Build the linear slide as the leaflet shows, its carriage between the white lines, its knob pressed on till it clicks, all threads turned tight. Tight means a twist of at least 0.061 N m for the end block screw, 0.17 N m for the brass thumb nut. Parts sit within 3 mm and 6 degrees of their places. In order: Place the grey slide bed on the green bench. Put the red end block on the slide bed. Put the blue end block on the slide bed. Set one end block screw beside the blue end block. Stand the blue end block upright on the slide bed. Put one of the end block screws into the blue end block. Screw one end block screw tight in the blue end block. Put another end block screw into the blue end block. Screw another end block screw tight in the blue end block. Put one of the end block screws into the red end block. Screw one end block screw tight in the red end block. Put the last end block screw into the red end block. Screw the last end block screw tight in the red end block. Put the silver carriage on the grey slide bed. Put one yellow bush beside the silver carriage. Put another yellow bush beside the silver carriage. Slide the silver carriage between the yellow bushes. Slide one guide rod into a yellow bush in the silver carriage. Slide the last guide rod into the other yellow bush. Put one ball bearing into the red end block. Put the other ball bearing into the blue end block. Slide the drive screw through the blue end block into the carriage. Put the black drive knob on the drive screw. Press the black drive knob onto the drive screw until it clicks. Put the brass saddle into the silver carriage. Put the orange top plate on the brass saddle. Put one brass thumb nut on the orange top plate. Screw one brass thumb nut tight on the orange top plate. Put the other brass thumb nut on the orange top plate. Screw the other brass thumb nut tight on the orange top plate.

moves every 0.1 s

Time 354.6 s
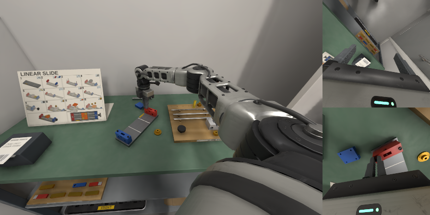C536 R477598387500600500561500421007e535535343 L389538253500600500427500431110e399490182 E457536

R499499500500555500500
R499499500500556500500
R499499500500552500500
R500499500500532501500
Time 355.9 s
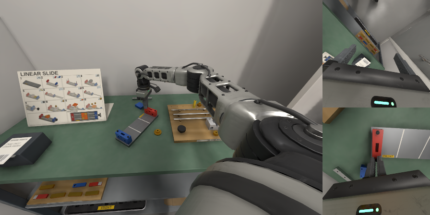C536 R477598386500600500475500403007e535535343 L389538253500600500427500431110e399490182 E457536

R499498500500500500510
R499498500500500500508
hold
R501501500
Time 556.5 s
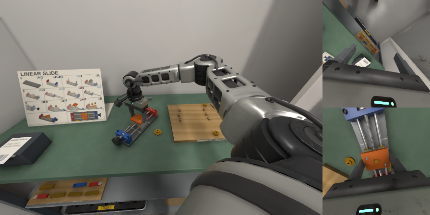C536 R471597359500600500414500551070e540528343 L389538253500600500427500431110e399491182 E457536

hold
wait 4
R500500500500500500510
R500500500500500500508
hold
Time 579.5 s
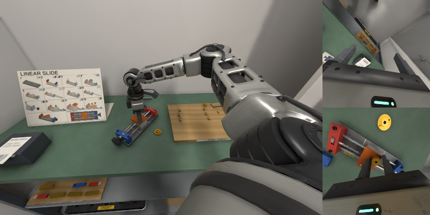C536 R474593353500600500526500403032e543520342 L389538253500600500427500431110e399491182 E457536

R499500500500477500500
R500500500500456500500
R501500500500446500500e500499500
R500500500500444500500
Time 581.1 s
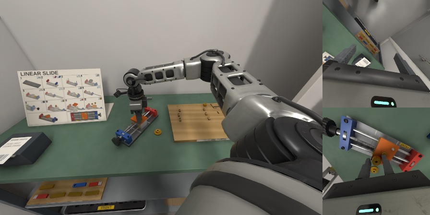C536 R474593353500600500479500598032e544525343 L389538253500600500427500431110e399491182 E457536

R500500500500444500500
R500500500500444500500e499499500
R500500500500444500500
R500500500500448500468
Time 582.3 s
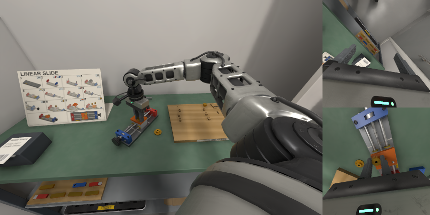C536 R473593353500600500429500570024e544525343 L389538253500600500427500431110e399491182 E457536

R500500500500556500500
R501501500500556500500e498498500
R501501500500556500500
R501501500500556500500
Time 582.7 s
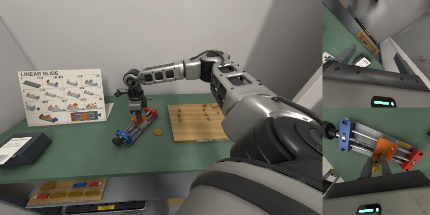C536 R473593353500600500505500600024e544525343 L389539253500600500427500431110e399491182 E457536

R501501500499556500500e500495499
R500501500499556499500
R500501500500556499500
R500501499500556500500
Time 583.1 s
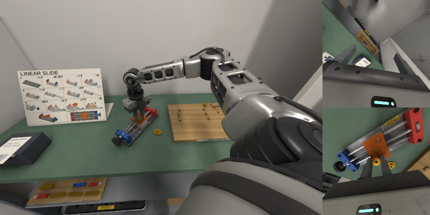C536 R474593353500600500578500563024e543523343 L389538253500600500427500431110e399491182 E457536

R500501499500556500500
R500501499500556500500
R500501499500556500500
R500501499500556500500e497496500
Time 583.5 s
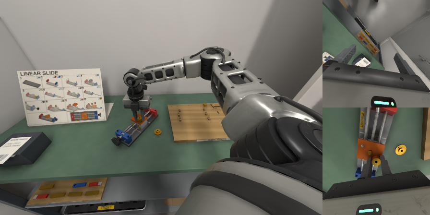C536 R474593353500600500599500483024e543522343 L389538253500600500427500431110e399491182 E457536

R499501499500556500500
R499501499500556500500
R499501500499556500500
R499501500499552500500e498495499
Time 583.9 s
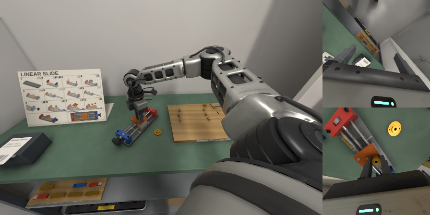C536 R474593353500600500553500415024e543522343 L389539253500600500427500431110e399491182 E457536

R500501500500533499500
hold
R500501500500502500500
hold
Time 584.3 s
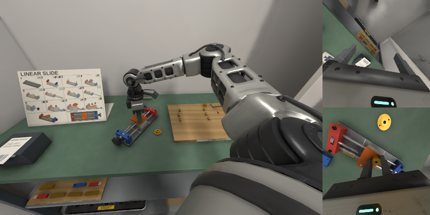C536 R474593353500600500525500403024e542520342 L389538253500600500427500431110e399491182 E457536

hold
R500501500500499500510
R500501500500499500508
R500500500500496500500
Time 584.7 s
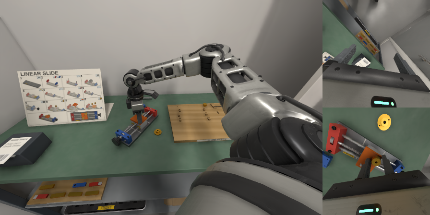C536 R474593353500600500526500403032e542520342 L389538253500600500427500431110e399491182 E457536

R500499500500477500500
R500500501500455500500
R500500501500446500500
R500500500500444500500
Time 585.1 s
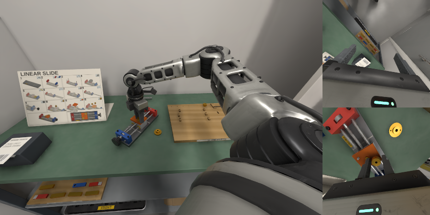C536 R474593353500600500565500424032e543522342 L389538253500600500427500431110e399491182 E457536

R500500500500444501500
R500500500500444500500e500500500
R500500500500444500500
R499499500500444500500
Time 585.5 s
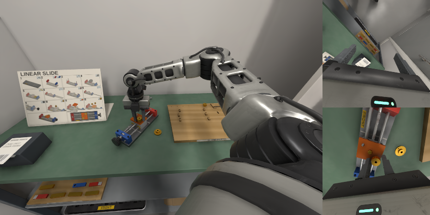C536 R474593353500600500600500509032e543522343 L389538253500600500427500431110e399491182 E457536

R500500500500444500500
R500500500500444500500
R500501500500444500500e500500500
R500500500500444501500
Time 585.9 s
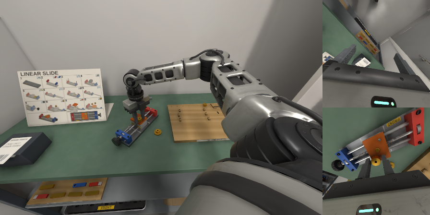C536 R474593353501600500559500581032e543524343 L389538253500600500427500431110e399491182 E457536

R499499500499444501500
R500500500500444500500
R500500500500444500500
R500500500500444500500e500500500
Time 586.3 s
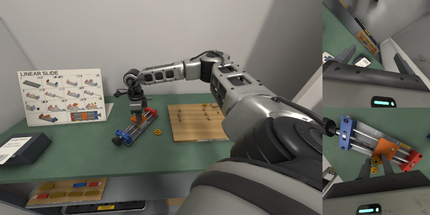C536 R473593353500600500479500598032e544525343 L389538253500600500427500431110e399491182 E457536

R500500500500444500500
R500500500500444500500
R501501500500444500500
R500500500500448500468
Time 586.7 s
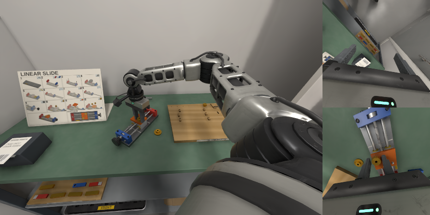C536 R474593353500600500413500549032e544526343 L389538253500600500427500431110e399491182 E457536

R500500500500468500500e499499500
R500500500500489500500
R500500500500498500500
R500500500500504500500
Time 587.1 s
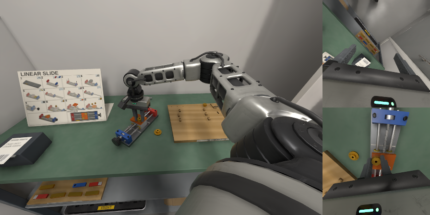C536 R474593353500600500402500521024e544526343 L389538253500600500427500431110e399491182 E457536

R500500500500524500500
R500500500500544500500
R500500500500554500500
R500500500500556500500e498497500
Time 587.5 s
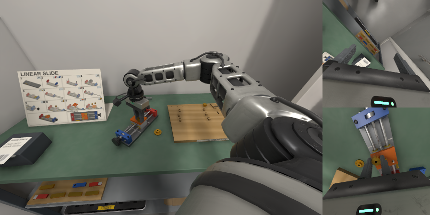C536 R474593353500600500428500570024e544526343 L389538253500600500427500431110e399491182 E457536

R500500500500556500500
R500500501500556500500
R500500501500556500500e500495499
R500500501500556499500
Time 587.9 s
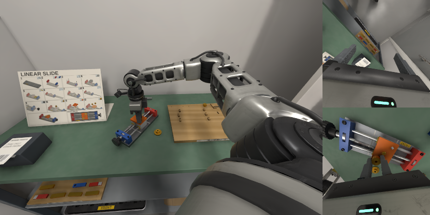C536 R474593353500600500505500600024e544524343 L389538253500600500427500431110e399491182 E457536

R500500500500556499500
R500500500500556500500
R500500500500556500500
R500500500500556500500
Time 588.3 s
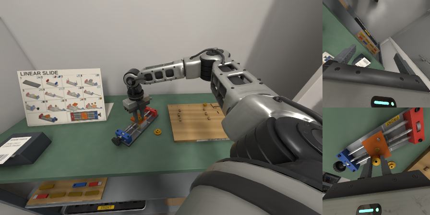C536 R474593353500600500578500563024e544523343 L389538253500600500427500431110e399491182 E457536

R500500500500556499500e497496500
R500500500500556499500
R500500500500556500500
R500500500500556500500
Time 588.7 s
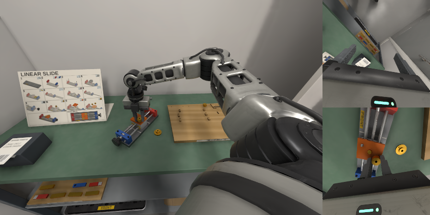C536 R473594353500600500599500483024e543523343 L389539253500600500427500431110e399491182 E457536

R500500500500556499500e498495499
R500500500500556499500
R501500500500557499500
R501500500500553499500
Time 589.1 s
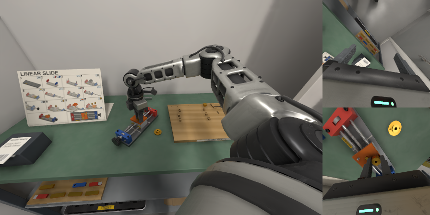C536 R473593353500600500552500415024e543521342 L389538253500600500427500431110e399491182 E457536

R501500500500532500500
R500500500500511500500
hold
hold
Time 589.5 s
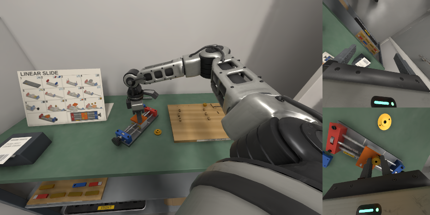C536 R473593353500600500526500403024e543521342 L389538253500600500427500431110e399491182 E457536

R500500500500500500510
R500500500500500500508
R500500500500496500500
R500500500500476500500
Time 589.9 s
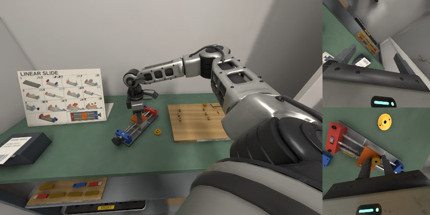C536 R473593353500600500528500404032e543521342 L389538253500600500427500431110e399491182 E457536

R500500500500456500500e500500500
R500500500500446500500
R500500500500444500500
R500501500500444500500
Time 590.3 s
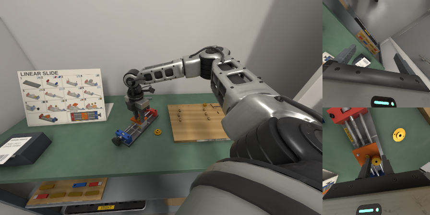C536 R474593353500600500586500448032e543522343 L389538253500600500427500431110e399491182 E457536

R500500500500444500500e500501500
R500500500500444500500
R500499500500444500500
R500500500500444500500
